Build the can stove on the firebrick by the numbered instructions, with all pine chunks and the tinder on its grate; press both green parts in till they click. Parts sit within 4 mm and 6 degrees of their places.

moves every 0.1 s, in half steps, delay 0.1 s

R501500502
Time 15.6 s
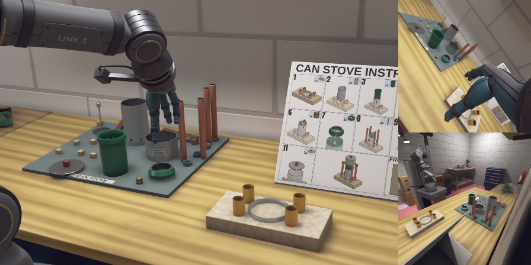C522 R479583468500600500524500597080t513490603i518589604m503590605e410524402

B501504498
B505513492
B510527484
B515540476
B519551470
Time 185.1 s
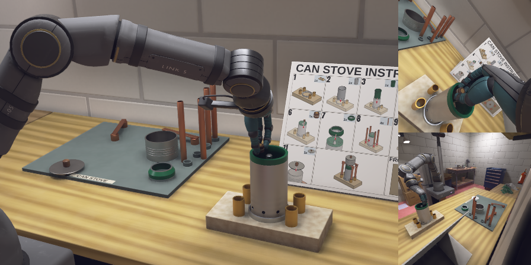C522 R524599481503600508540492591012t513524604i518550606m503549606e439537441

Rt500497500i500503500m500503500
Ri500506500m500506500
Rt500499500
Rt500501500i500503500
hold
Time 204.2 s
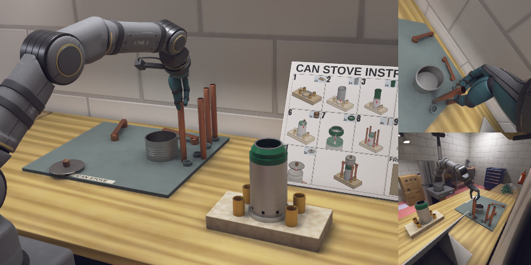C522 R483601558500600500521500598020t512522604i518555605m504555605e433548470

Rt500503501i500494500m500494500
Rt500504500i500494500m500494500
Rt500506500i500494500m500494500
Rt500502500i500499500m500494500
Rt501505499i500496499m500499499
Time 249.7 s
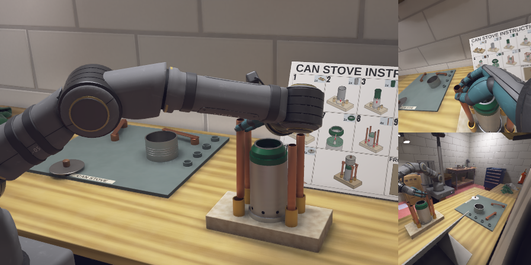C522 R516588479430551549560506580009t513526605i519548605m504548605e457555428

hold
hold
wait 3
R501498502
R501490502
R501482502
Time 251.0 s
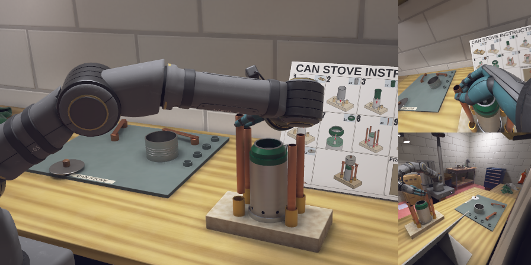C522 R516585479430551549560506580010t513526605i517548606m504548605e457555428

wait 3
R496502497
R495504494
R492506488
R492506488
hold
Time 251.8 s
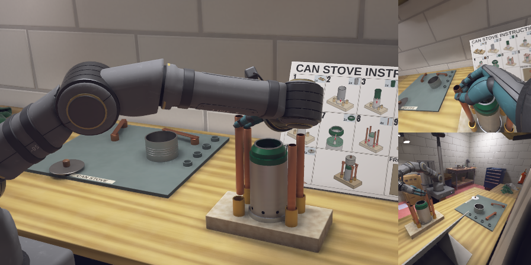C522 R516586478430551549560506580010t513526605i517548606m504548605e457554428

hold
hold
R500500500
hold
hold
hold
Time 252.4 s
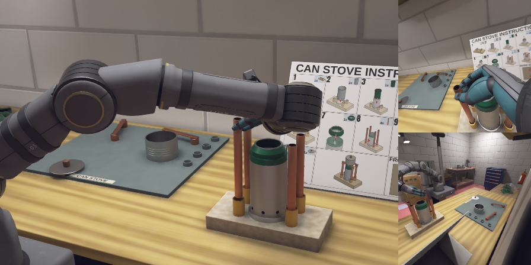C522 R515586477430551549560506580010t513526605i517548606m504548605e456553427

R498506501
R498512501
R498518501500498500500
R497520504499496498500
R497524508498492496500
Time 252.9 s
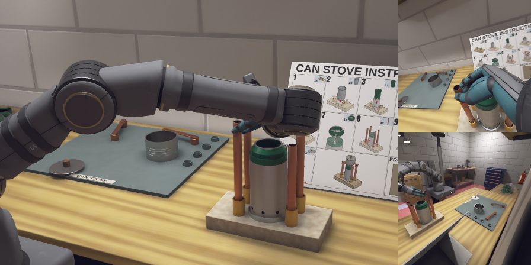C522 R515588477429551549560506580010t513526605i517548606m504548605e456554427

R496526511497486495500
R496526511499482494500
R495528509499478494500
R495526507501480493500
R495526507500484496500t502509498i500491497
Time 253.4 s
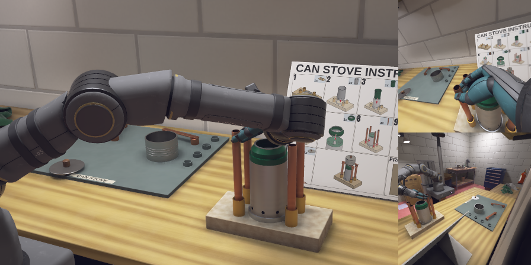C522 R514593478427554542552505585010t513526605i517548606m504548605e459558428

Rt501503499i500497499
R499510503t500499500i500501500m500501500
Rt500499500i500501500m500502500
Rt500498500i500502500m500503500
Rt500498500i500502500m500503500
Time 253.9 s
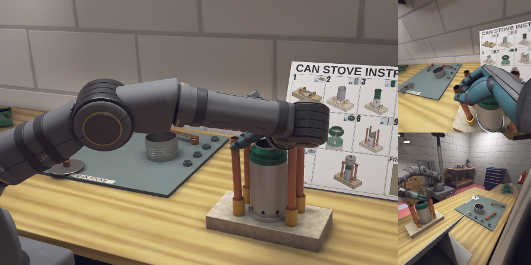C522 R514596478425555538547504588013t513524605i517550606m504549605e461562430

Rt500495499i500507499m500507500
Ri500508499m500508500
Rt500497500
Rt500499500
hold
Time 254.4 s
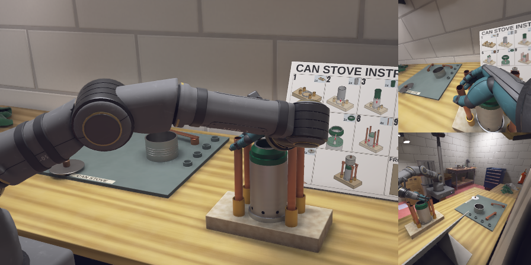C522 R514596478425555538547504588026t513519604i517559605m504558605e461562430

Rt500501500
hold
hold
hold
hold
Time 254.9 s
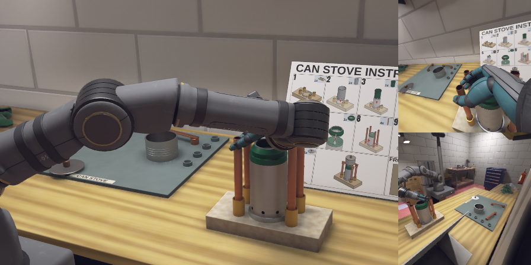C522 R514596478425555538547504588026t513520605i517559605m504558605e461562430

R498480501
R495460507499500498500
R475448530497504495500
R448450558494508492500t500497500i500503500m499503500
R425464588490514489500t500493500i500507500m499507500
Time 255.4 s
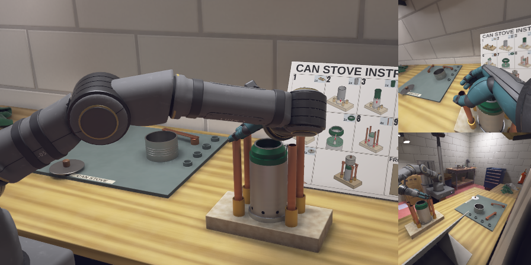C522 R512591480426556538548504588026t513520605i517559605m504559605e459559430

R408478604488516488500m500507500
R404492613487516486500
R403502616487516486500
R406510619487516486500
R410514621488516488500
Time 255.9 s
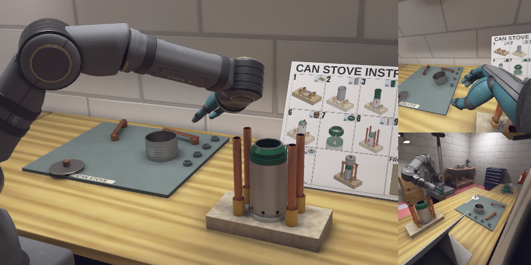C522 R496588500435565540557506582040t513513605i517566605m504566605e443539435

R415520623489516487500
R419522626489516487500
R421526627489516487500
R422528629489514487500
R424530628490514489500
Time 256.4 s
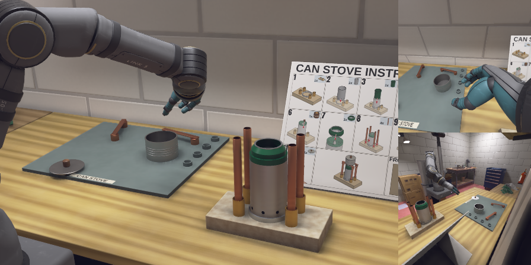C522 R480592524445573541566507575040t513513605i517566605m504566605e431532441

R424530628490514489500
R424532628490516489500
R424532628492516488500
R424536628492514488500
R423538626495514489500
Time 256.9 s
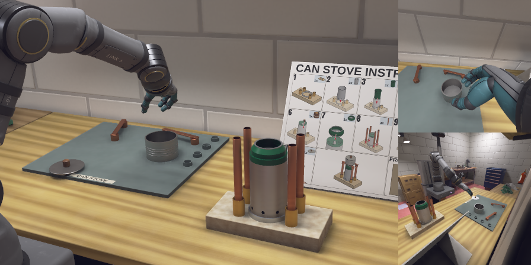C522 R465599549455579541573507568040t513513605i517566605m504566605e427532450

R422542624495514489500
R423548622495514489500
R422554620495514489500
R423560617495514489500
R422564615495514489500
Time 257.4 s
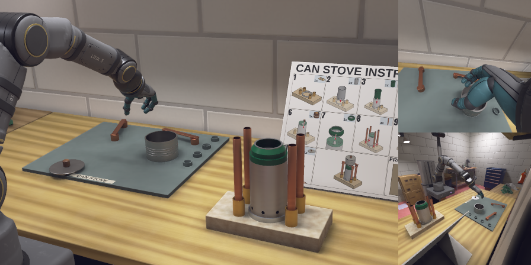C522 R451608573464584541579505561040t513513605i517566605m504566605e420539467

R424568610495514489500
R426568605495514489500
R431568596495512489500
R443560579496510491500
R457548558
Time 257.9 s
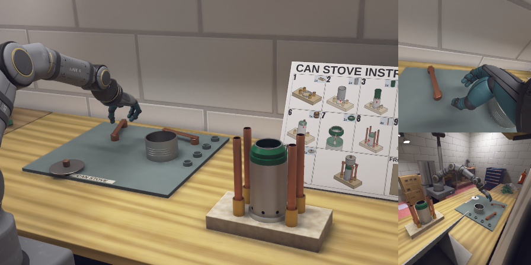C522 R438621593473588540584501553040t513513605i517566605m504566605e405556486

R474530535500506496500
hold
hold
hold
hold
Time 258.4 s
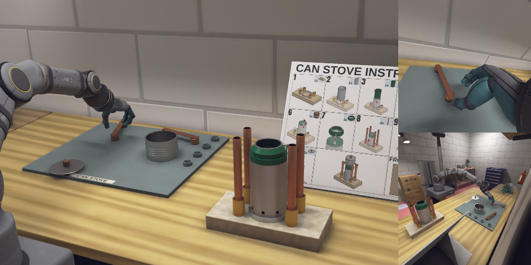C522 R433626599477588540586499551040t513513605i517566605m504566605e400567492

hold
hold
hold
hold
R505500496
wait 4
R497512504501498502500
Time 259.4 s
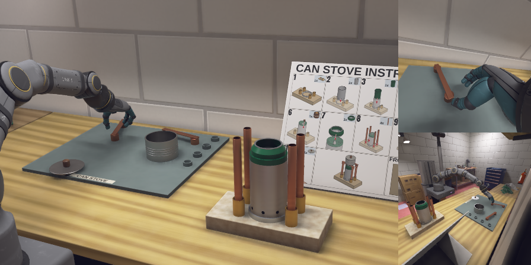C522 R434627599477588540586499551040t513513605i517566605m504566605e400567492

R492526511
R488540517
R487546520t500504500i500498500m500497500
R487544520t500510500i500492500m500491500
R490540516t500513500i500488500m500488500
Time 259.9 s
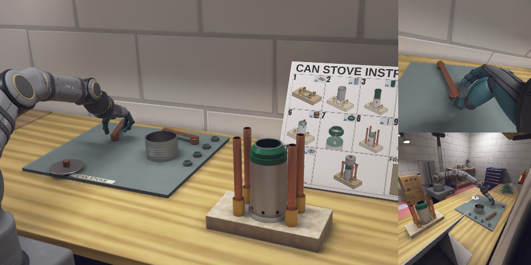C522 R432632601476588540586500551037t513515605i517565605m504564605e401571493

R494526512t500512500i500489500m500488500
R496514506t500501500i500498500m500499500
Rt500504498i500498499m500500499
Rt501510496i500495498m500500498
Rt500506498i500497499m500499499
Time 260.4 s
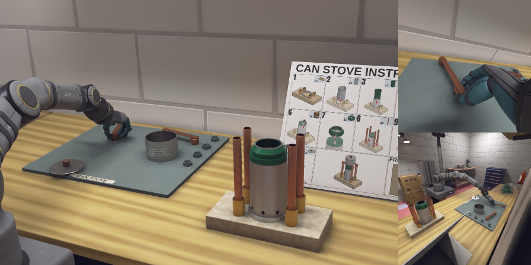C522 R431637603476588540586500551019t513524604i517557605m504555605e401577495

Rt500504499i500496499m500499500
R502498499t500502500
hold
hold
R507498483498496501500t501504499
R510496466498490501500
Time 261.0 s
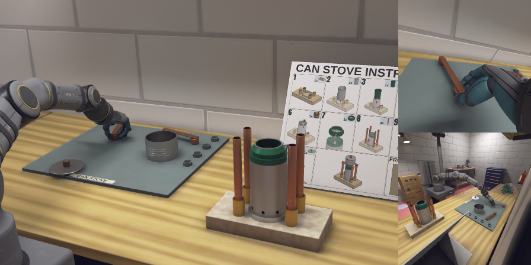C522 R430637603476588541586500552018t512524604i518557605m504554605e401577495

R515498453498480501500
R512498447500470500500t501504499i500495499m500499500
R512498452500464500500i500496499
R509498460500460500500t501505499i500495499
R508496467500460500500t501503499i500496499
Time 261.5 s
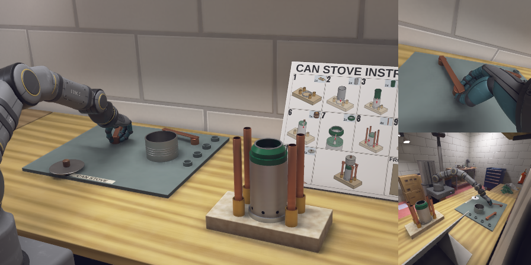C522 R433637596471588537578500562017t513525604i518556605m504553605e406566491

R509496473500460500500t500502500i500499500
R508496476500460500500t500503500i500499500m500499500
R509496478501460502500t499497502i500502502m500499501
R508496480501460502500t499499501i500499501m500497501
R508496480501460502500i500497501
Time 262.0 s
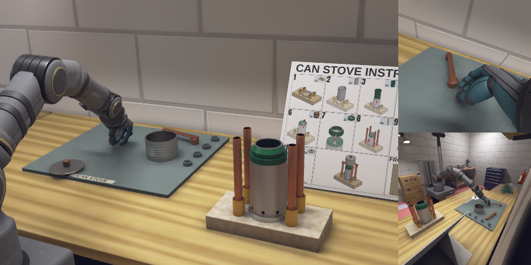C522 R433637590462589527559500580010t513529604i518553605m504552605e422561486

R507496483500460500500t500504499i500498499m500499499
R506498486500466500500t500501500i500498500m500499500
Rt501503499i500497499m500499499
Rt501507498i500494498m500497499
Rt500499500i500499500m499500500
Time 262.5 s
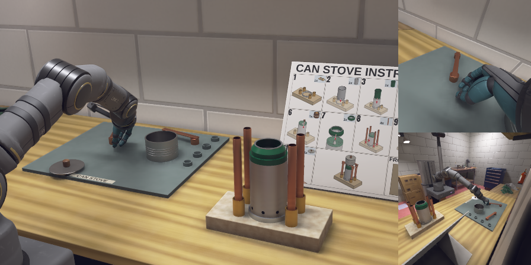C522 R434637587457588518539500592007t513530604i518550605m504550605e433565483

Rt500497501i500502501m500501501
hold
R500490500t500492501i500507500m500507500
R500470500t500491500i500509500m500509500
R499456498497506499500t500495500i500504500m500504500
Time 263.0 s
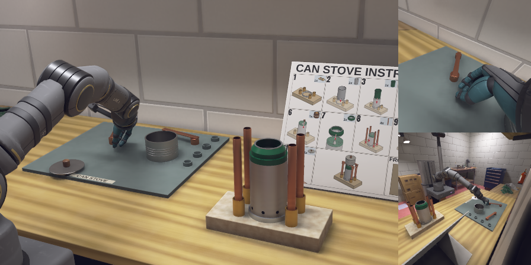C522 R435636586456588517537500593010t513528604i518551605m504551605e433565482

R499454498492518497500t500493500i500506500m500506500
R497460499487532495500t500490500i500510500m500509500
R495466503486542494500i500509500m500509500
R494468505486548494500
R494470505488552493500
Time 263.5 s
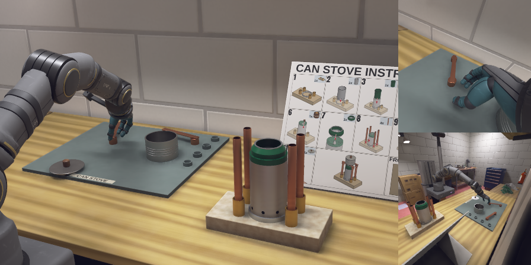C522 R434629586460590517549505587036t513515604i518564605m504564605e426559483

R493472508490552494500
R489474510494554492500
R486480513497554493500
R485486516500554491500
R485492516502552490500
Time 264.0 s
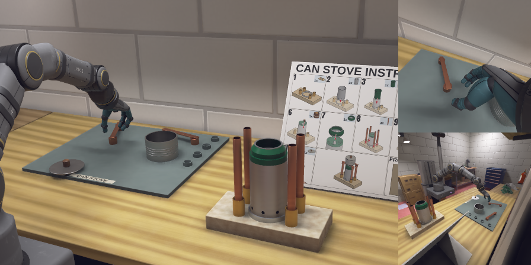C522 R433625588471593523576507565040t513513604i518566605m504566605e408556486

R485498516506552488500
R487504515506552488500
R489508514507550488500
R492510511506544488500
R495510507505536491500
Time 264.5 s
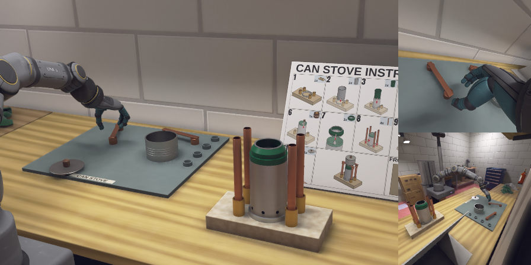C522 R431625592487594533593500536040t513513604i518566605m504566605e394564490

R495506504503526492500
R499504503
hold
hold
hold
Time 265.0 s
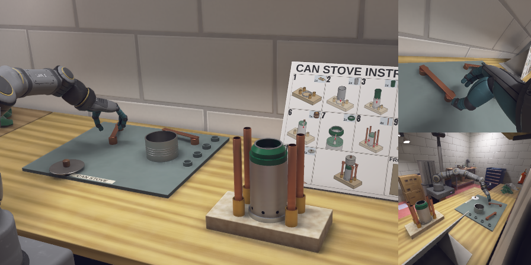C522 R430626593498593536598495519040t513513604i518566605m504566605e391571493

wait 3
R502512504
R502526508501500502500
R502542514
R502550517t500503500i500497500m500497500
R502548517t500509500i500492500m500492500
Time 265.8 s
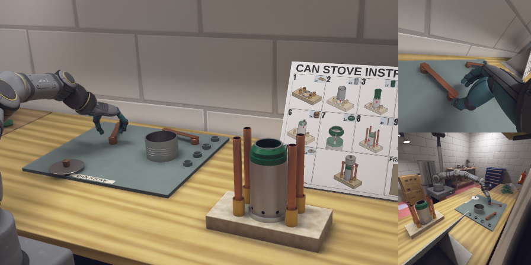C522 R430630594498593536598495519040t513513604i518566605m504566605e392574493

R501542515t500512500i500488500m500488500
R501528511t500511500i500488500m500488500
R501516506t500503500i500497500m500499500
Rt500503499i500498499m500501499
Rt501508498i500496498m500500499
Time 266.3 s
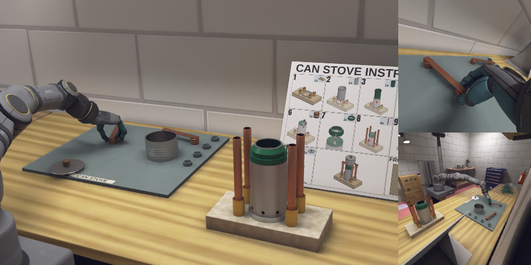C522 R430637597498593536598495519020t513523605i518555606m504555605e396583495

Rt501505498i500497498m500499499
Rt500504499i500496499m500498500
Ri499495499m500498500
Rt500506499i499494499
Rt501507498i499493498m500498499
Rt501508498
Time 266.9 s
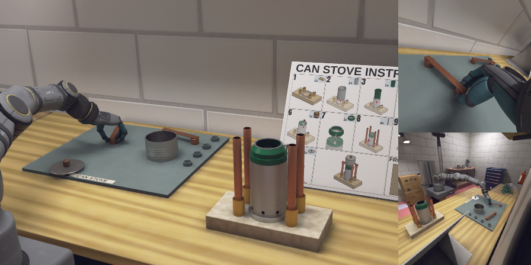C522 R430637597498593536598495519018t513524604i518555605m503554605e396583496

Rm500498499
Ri500494499m500498500
R501498497
R501496484
R500496464
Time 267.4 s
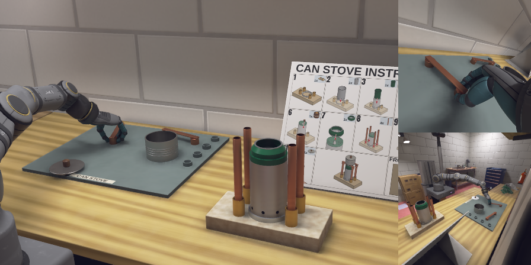C522 R430637597498593536598495519017t513524604i518555605m503553605e396583496

R499496443502498499500
R499496425
R499498416500498500500t501509498i500493498m500498499
R499500411t501511498i500492498m500497499
R499500411t501512497i500491498
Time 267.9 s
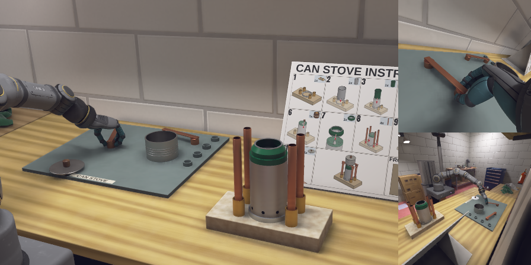C522 R430636587498593537598495520017t513524604i518555605m503553605e385570491

R499500411
R499500411500498500500t501513497i499490497m500496499
R499500411
R501500411
R500500413t501510497i499492498m501497499
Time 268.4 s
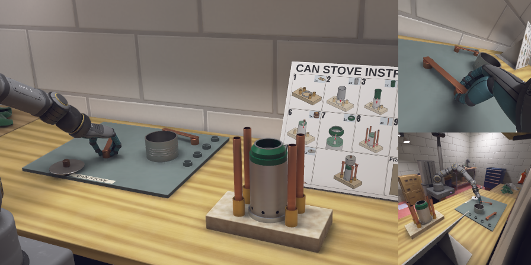C522 R429637571497593537598495521016t513525605i518554606m503553605e377558483

R501500424t500503499i500497499m500499499
R501500437t500499500i500501500m500501500
R501498460t500499500i500502500m500502500
R500500478t500499500i500502500m500502500
Rt500498500i500502500m500503500
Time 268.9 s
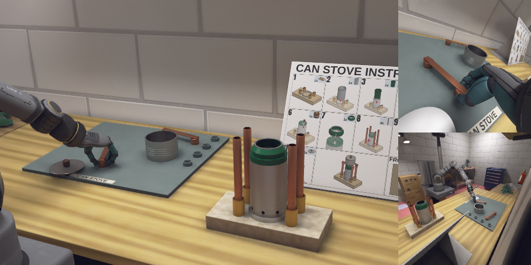C522 R429637557497593537598495521019t512523605i518556606m503554605e372552475

Rt500495500i500505500m500506500
Rt500493500i500507500m500508500
hold
hold
hold
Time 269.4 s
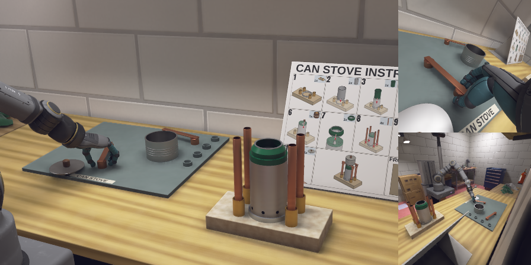C522 R429637556497593537598495521033t512517605i518563606m503562605e372551475

R502480499
R503460501498498501500
R501436511488494503500
R501424524476490505500t501502500i500498500
R501424539464496504500m500499501
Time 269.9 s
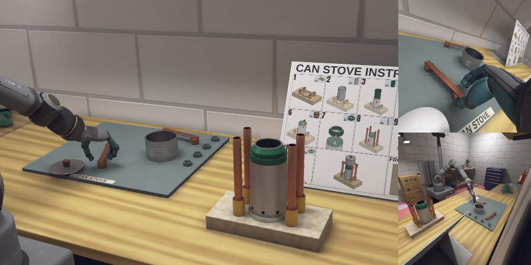C522 R429631556496594534597496522035t512515605i518564606m503563605e373548473

R502432550461504501500t500501500
R502456559462518496500m500499500
R501480562467528492500
R501504557471536490500
R500518547477536489500
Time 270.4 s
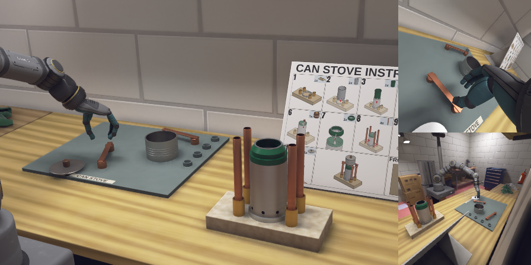C522 R429621566499599511599499515032t513517605i518562606m503562605e382551480

R500522531482532491500
R500522518488524493500
hold
R501508502
hold
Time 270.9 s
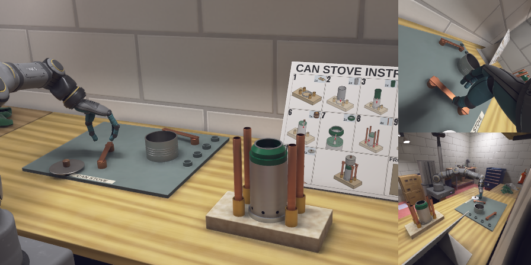C522 R429625571505600500600495498032t513517605i518562606m503562605e388569491

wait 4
R502510499
R502522499500502500500
R504536498
R504542498t500503500i500496500m500497500
R504542498t500505500i500493500m500495500
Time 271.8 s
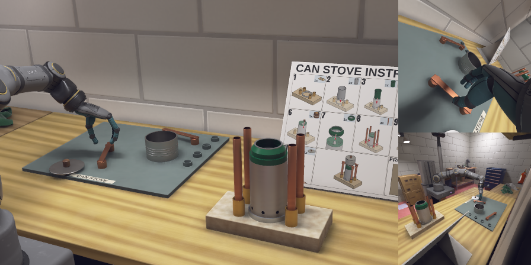C522 R429628571505600500600495497032t513517605i518562606m503562605e388571492

R504536498t500505500m500495500
R504524498t500505500i500493500m500495500
Rt500505500i500493500m500495500
Rt500504500i500493500m500495500
R502500499t500505500i500493499m500495500
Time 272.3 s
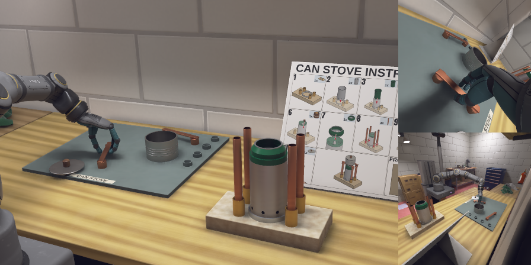C522 R429634570505600500600495496017t513523605i518553606m503555605e388573493

Rt500505500i500493499m500495500
Rt500500499i500498500m500495500
Rt500500499i499499499m500495500
Rt500507498i499495498m500499499
Rt501514497i499492498m501499499
